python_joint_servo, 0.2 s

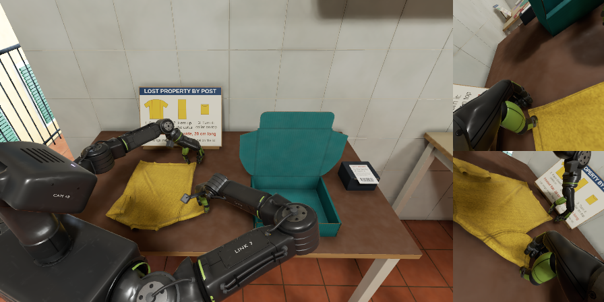R joints 105 45 -113 115 -103 39 -152, 458 -87 829, 0 1 -100, 65 76 0, 27, tips 15 26 124, 21 68 125, 4 69 125, -12 69 122, -28 71 109. L joints 86 11 -85 32 109 -60 -43, 684 80 831, 0 -1 -100, -55 84 -1, 28, tips 15 -25 124, 21 -68 126, 4 -68 125, -12 -69 121, -27 -71 109. Torso joints 294. Base. Camera -100 -420 1572, 74 31 -60, 38 -92 -1
right.servo_j([1.824, 0.782, -1.978, 2.008, -1.802, 0.687, -2.650])
right.gripper.move(0.027)
right.move_thumb(0.015, 0.026, 0.124)
right.move_index(0.021, 0.068, 0.125)
right.move_middle(0.004, 0.069, 0.125)
right.move_ring(-0.012, 0.069, 0.122)
right.move_little(-0.028, 0.071, 0.109)
left.servo_j([1.507, 0.196, -1.487, 0.554, 1.908, -1.044, -0.755])
left.gripper.move(0.028)
left.move_thumb(0.015, -0.025, 0.124)
left.move_index(0.021, -0.068, 0.126)
left.move_middle(0.004, -0.068, 0.125)
left.move_ring(-0.012, -0.069, 0.121)
left.move_little(-0.027, -0.071, 0.109)
torso.move(0.294)
base.move(0.000, 0.000, 0.000)

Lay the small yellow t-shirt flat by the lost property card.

right.servo_j([1.820, 0.778, -1.981, 2.004, -1.805, 0.686, -2.659])
right.gripper.move(0.028)
right.move_thumb(0.015, 0.025, 0.124)
right.move_little(-0.027, 0.072, 0.109)
left.servo_j([1.500, 0.205, -1.489, 0.574, 1.903, -1.035, -0.746])
left.move_index(0.021, -0.069, 0.125)
left.move_middle(0.004, -0.069, 0.125)
left.move_ring(-0.012, -0.070, 0.121)
left.move_little(-0.027, -0.072, 0.109)
base.move(0.000, 0.000, -0.001)
